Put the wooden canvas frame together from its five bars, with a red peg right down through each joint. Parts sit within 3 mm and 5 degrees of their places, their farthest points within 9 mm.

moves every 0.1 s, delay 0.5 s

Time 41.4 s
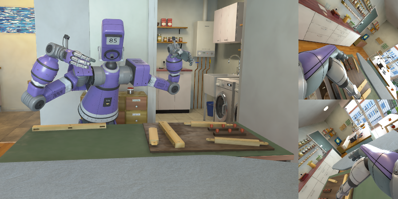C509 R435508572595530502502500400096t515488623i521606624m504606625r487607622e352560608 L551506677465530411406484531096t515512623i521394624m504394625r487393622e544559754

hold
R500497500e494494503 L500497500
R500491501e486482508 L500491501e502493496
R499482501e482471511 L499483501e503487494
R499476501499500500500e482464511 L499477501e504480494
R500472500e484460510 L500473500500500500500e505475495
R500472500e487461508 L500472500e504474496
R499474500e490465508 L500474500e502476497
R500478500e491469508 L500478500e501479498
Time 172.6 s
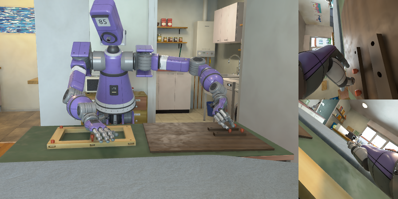C509 R458590504521588458539453421029t555604574i527643597m504653602r483645598e404557609 L593579559551567447572500569019t514477624i515429625m506457574r490460566e573517666

R500510499 L500501500i500504500
R500511499499500499500 Lt500497500i500504500
R500515500498500499500 Lt500497500i500504500
R500517500497500498500 Li500504500
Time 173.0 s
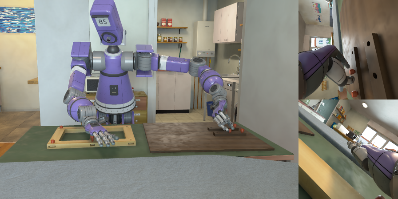C509 R458594504521588458539453421029t555604574i527643597m504653602r483645598e405557609 L593582559551567447572500569014t515473624i515432625m506457574r490460566e573518666

R500519500496500498500 Lt500497500i501504500
R500518500496499498500 Lt500497500i501504500
R499519501496499497500 L500500499i500504500
R498520501 L500497498t500499499i500502499
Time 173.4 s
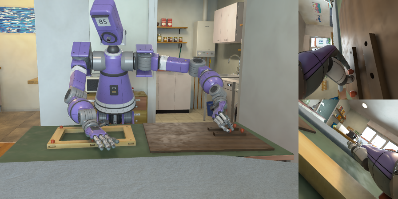C509 R459597504521588457539452421029t555604574i527643597m504653602r483645598e406557609 L593583559551567446572500569009t515470624i515437625m506457574r490460566e572519665

R498519503497500497500 L500492497t500497499i500504498m500500498r500500498
R500514506498500497500 L497487497501501500500t500495499i501505498m500500497r500500497
R499505506498500497500 L490484498501503500500i501504499m500500497
R499492505497500497500 L474487502500506500500m500500497r500500497
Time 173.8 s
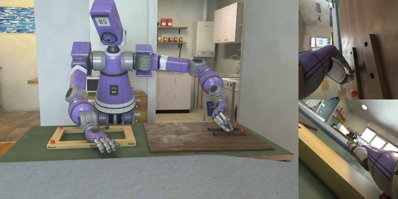C509 R459600503521587455540450423029t555604574i527643597m504653602r483645598e408555608 L593583559551567446572500569004t516468624i516440626m506457574r490460566e572519665

R498479504497500497500 L460493506500507500500t500496499r500499498
R491471510498498498500 L452497508500508500500m500500498r500499498
R482475518498496498500 L449500508500508500500
R473484527499495499500 L446501508500508500500e501496504
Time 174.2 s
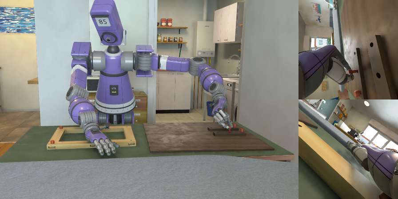C509 R459601503519589459540455420029t555604574i527643597m504653602r483645598e409553607 L592578559551567446573500568004t515468624i516441625m506457572r490460564e573517666

R467492534500493499500 L445500507500508501500e501497500
R466496537500492499500 L447500507500508501500e500500498
R466498538500493500500 L448501508501508500500e500501496
R466496537500493500500 L448500508500509500500
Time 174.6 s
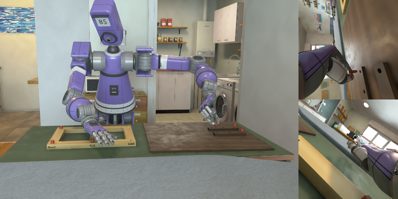C509 R456592507521589459541454422029t555604574i527643597m504653602r483645598e403559610 L575576561545567441580499560003t515467624i516441625m507457569r490459561e574515671

R465497537501492500500 L448500508500509500500
R464497537501492500500 L447501508500508500500
R465496536501493500500 L447500507500508500500
R467497534501493500500 L447500508500509500500
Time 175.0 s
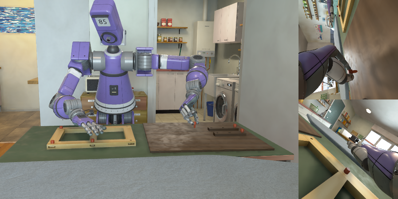C509 R442588522526588460548452426029t555604574i527643597m504653602r483645598e383567620 L551576564537567436587500550003t515467624i516441625m507457569r490459561e574514672

R472498529501494500500 L449501508501509500500
R479498521501496500500 L448501507501509500500e493505474
R487499513501497500500 L448500507500508500500e491505471
R494500506 L447500507500508500500
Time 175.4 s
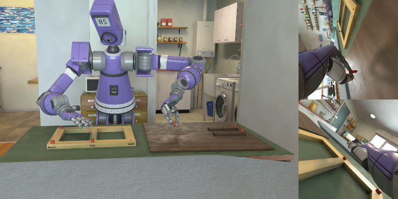C509 R426586540530588463557452433029t555604574i527643597m504653602r483645598e357565635 L524576568528567431593499537003t515467624i516441625m507457569r490459561e573516666

R498500501 L449500508500508500500
L448500508500509500500
L448500508500509500500
L448500507500508500500
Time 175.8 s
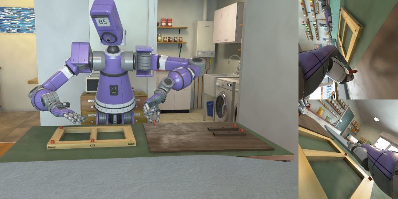C509 R417585549532588466561453436029t555604574i527643597m504653602r483645598e347560642 L504576570520568429597499526003t515467624i516441625m507457569r490459561e571518658

L447500507500508500500e473508463
L448501508500509500500
L450501507500508500500
L453501507500508500500
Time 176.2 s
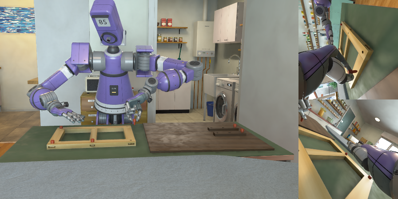C509 R416585550533588466562453437029t555604574i527643597m504653602r483645598e345559643 L478576574510567427599498512003t515467624i516441625m507457569r490459561e563523641

L458502507500509500500
L465504506500509500500
L474505505501509500500e483499487
L483505504500508500500e490497492
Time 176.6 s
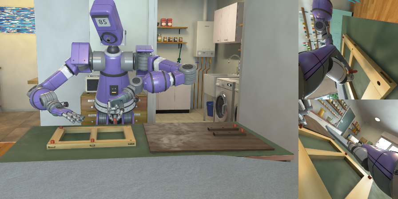C509 R416585550533588466562453437029t555604574i527643597m504653602r483645598e345559643 L458576577502567426600498501003t515467624i516441625m507457569r490459561e554526629

L490505503500506501500t501496499i500504499e494498496
L495504501e497499498
L499501500500501500500e499499499
hold
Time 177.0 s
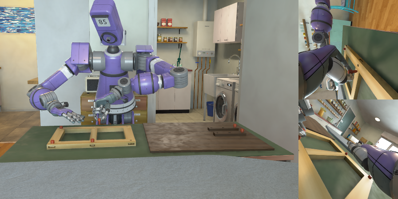C509 R416585550533588466561453437029t555604574i527643597m504653602r483645598e345559643 L439577579492568427599498487003t515467624i516441625m507457569r490459561e539529617

hold
L500501498501500500500
L500502495502500501500
L500503495502500501500
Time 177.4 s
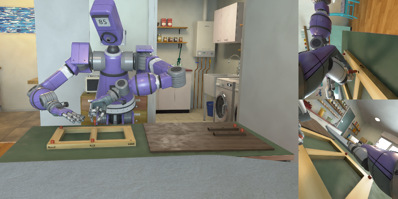C509 R416585550533588466561453437029t555604574i527643597m504653602r483645598e345559643 L436579580488568427598498482003t516467624i516441625m507457569r490459561e538529616

L501504497502500500500
L500504499
L500504500
L500503500
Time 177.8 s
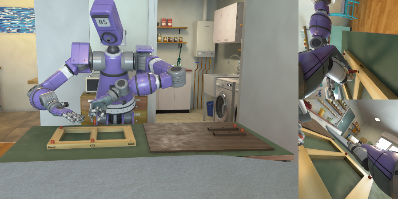C509 R416585550533588466561453437029t555604574i527643597m504653602r483645598e345559643 L436579580488568428598498481003t516467624i516441625m507457569r490459561e538528616

hold
hold
Lt500498500i500502500
L500502500t501500500i500501500
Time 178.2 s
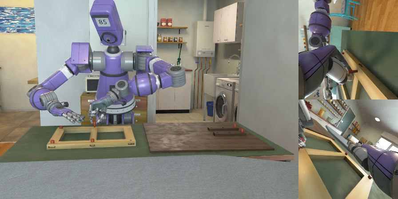C509 R416585550533588466561453437029t555604574i527643597m504653602r483645598e345559643 L436581578487570430598499481003t515467624i516441625m507457569r490459561e537528615

Lt500501500i500499500
L501501500t501502500i500498500
L501495500t501502500i500498500
L501488500t500503500i499497500
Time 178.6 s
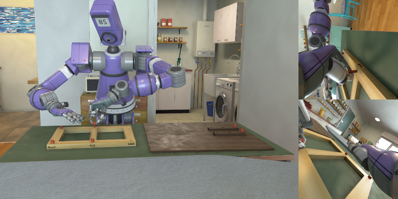C509 R416585550533588466561453437029t555604574i527643597m504653602r483645598e345559643 L436581578487570430598499481003t515467624i516441625m507457569r490459561e537529615

L504481499500498500500t500508500i500491500m500500502r500501502
L511477498500495500500i500491500r500501504
L528484499499492500500t500505500m500501503
L545494500500490500500m500500502r500500503
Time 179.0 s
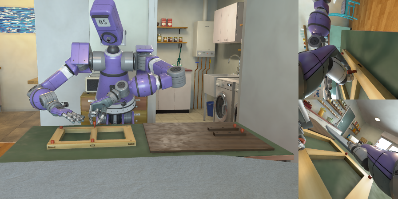C509 R416585550533588466561453437029t555604574i527643597m504653602r483645598e345559643 L436581579487570430598499481006t515469624i516439626m507457569r490459561e538528615

L554499500500489500500m500500502
L555500500500488500500m500500502
L553502501500488500500m500500502e533495538
L555502501500488500500m500499502e530494541
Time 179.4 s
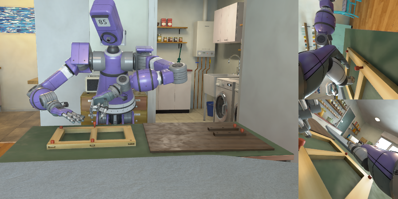C509 R416585550533588466561453437029t555604574i527643597m504653602r483645598e345559643 L440573578491570429599499486017t515476624i516431626m507457570r490460563e540524616

L555501500499488500500e527493542
L554501500499488499500
L554501500500488499500
L555502500500488500500
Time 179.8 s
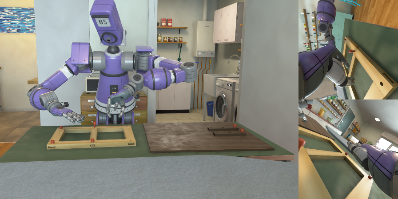C509 R416585550533588466561453437029t555604574i527643597m504653602r483645598e345559643 L467573578504570428600499506019t515477624i515429626m507457573r490460565e558523634

L554501500500488500500
L554501500500487500500
L554501500500487500500
L555501500500487499500
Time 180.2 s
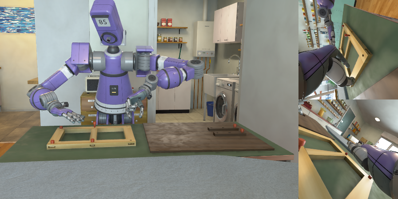C509 R416585550533588466561453437029t555604574i527643597m504653602r483645598e345559643 L491573579518569430597499524019t515477624i516429626m507456575r490460566e569520653

L555502500500488499500
L555502500500488500500
L553501499500488500500
R501500500 L553500499500488500500
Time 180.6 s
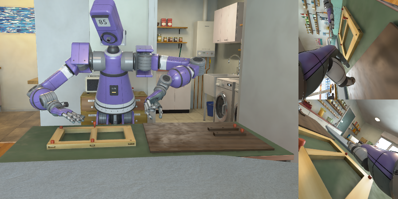C509 R416585550533588466561453437029t555604574i527643597m504653602r483645598e345559643 L513573579529569434592500539019t515477624i516429626m507456575r490460566e573517666

R506500502 L554501500499488499500
R512500504 L556501500499487499500
R523500507 L554501499500488500500
R535499510e507508499 L555501499500488500500e499501506
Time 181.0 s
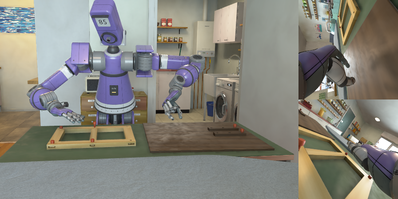C509 R416585550533588466561453437029t555604574i527643597m504653602r483645598e345559643 L537574579540569440583500555019t515477624i516429626m507456575r490460566e574514679

R543498512500501500500e528524499 L555501500500488500500
R547498513e539533501 L555500500500488500500
R548499514500501500500e539529499 L553502500500488499500
R547499514 L549502499499488499500
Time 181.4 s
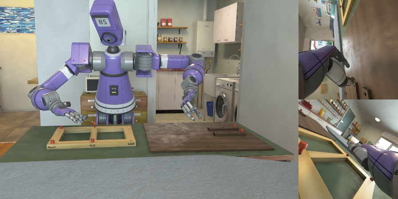C509 R420585551533588466561453437029t555604574i527643597m504653602r483645598e346560642 L562574580551568448571500570019t515477624i516429626m507456575r490460566e574512686

R543504513 L543505499500488500500
R534509510 L534507500500488500500
R520513506 L523508499500489499500
R507512502 L513507499500492499500
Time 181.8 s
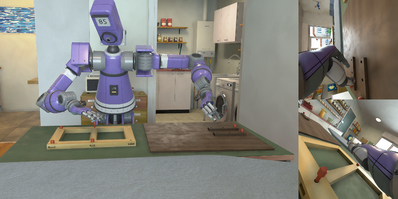C509 R441585558532588466561453436029t555604574i527643597m504653602r483645598e361572641 L589575580560569459556500583019t515477624i516429626m507456575r490460566e574512687

R502508501 L506504500
R500503500500501500500
L500500501500499500500
hold
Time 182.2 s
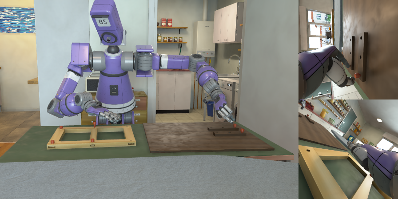C509 R456587562532588466560453436029t555604574i527643597m504653602r483645598e372578641 L604578580566569469542500591019t515477624i516429626m507456575r490460566e574513684

hold
R499506500 L500504500t500497500i500504500
R500512500 L500507500t500495500i500506500
R500514500 L499509500i500506500
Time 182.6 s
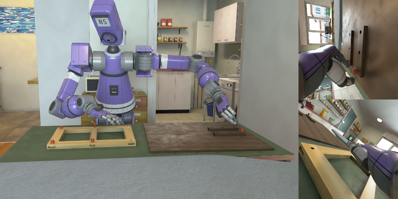C509 R456590562532588465560453435029t555604574i527643597m504653602r483645598e374579643 L606579581568568473537500593019t515477624i516429626m507456575r490460566e574514682

R500514500499500499500 L499509501t500496500i500506500
R500512499 Lt500496500i500506500
R500511498499500499500 L500501500t500496500i500506500
R500515498498500498500 Lt500496500i501507500
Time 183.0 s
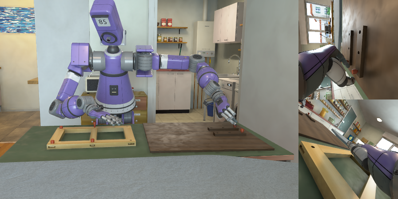C509 R456592562532588465560453435029t555604574i527643597m504653602r483645598e374579643 L606580581568568473537500593017t515476624i516431626m507456575r490460566e574514682

R501519498497500496500 Lt500496500i501507500
R502520499496499495500 Lt500499500i501503499
R501520499496499495500 Lt500496499i500506498m500500498r500500499
Lm500500497r500500497
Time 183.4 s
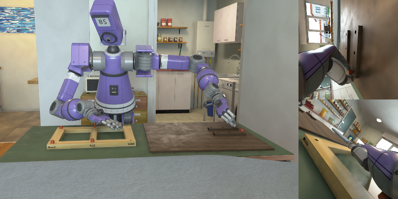C509 R456596562532588464560452436029t555604574i527643597m504653602r483645598e374580645 L606583581568568473537500593007t515469624i516440626m507456575r490460566e574514681

Lt500493498i501507498m500500497
R501510500499499496500 L500496499m500500497r500500497
R501503501500499497500 L499490499500501500500t500494499m500500497r500499498
R501489501499499497500 L496484499499502500500i501508498m500500497
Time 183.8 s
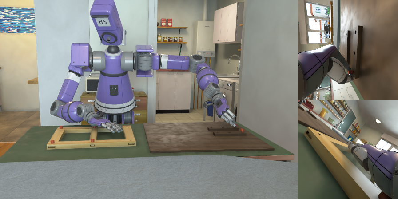C509 R456599561533586462559450437029t555604574i527643597m504653602r483645598e374581646 L606583581568568473537500593005t515469625i516442626m507456575r490460565e574514681

R501476500499498497500 L490482499500504500500
R500469494500495498500 L475488501500507500500
R500470489500492499500 L460496502500509500500
R500478488499492499500 L452499502500510500500
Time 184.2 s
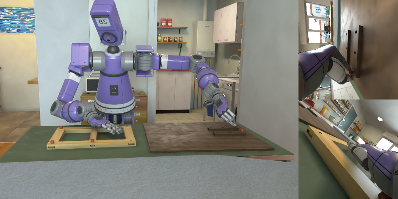C509 R456600562530589465561454435029t555604574i527643597m504653602r483645598e374581645 L606581581568568473538500593004t515468624i516442626m507456570r490459562e574514682

R500487490499494499500 L449500502501510500500
R500494495500496499500 L447500503501511500500
L447500503500511500500e500503502
L447501503500511500500t502494498i501506498r500500499
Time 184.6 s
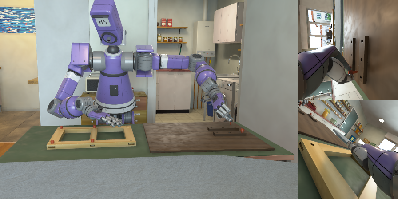C509 R456590560533588467563453438029t555604574i527643597m504653602r483645598e372578641 L598576581566568467545500589004t515468625i516443626m507456568r490459561e574513685

R500500500 L447501502500511500500
L448500502500511500500
L448501502501511500500
L448500502501511500500
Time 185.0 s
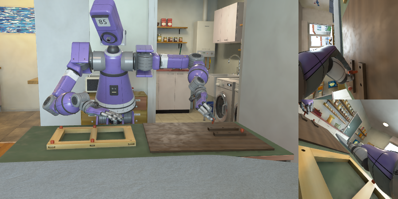C509 R456585557537588470568452444029t555604574i527643597m504653602r483645598e369572633 L572575581559568457560499580004t515468625i516443626m507456568r490459561e574512688

L448501502501511500500
L448501502500511500500e500504477
L448500501500511500500e500504473
L448500500500511500500e497505468
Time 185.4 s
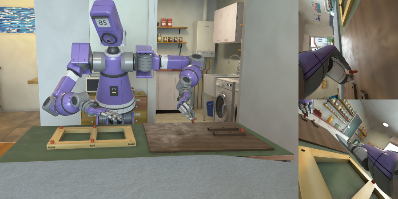C509 R456585557537588470567452444029t555604574i527643597m504653602r483645598e369573633 L549576582552568448572499569004t516468624i516443626m507456568r490459560e574514684

L448501499501511500500
L447500497501511500500
L448500496500511500500
L448500497500511500500
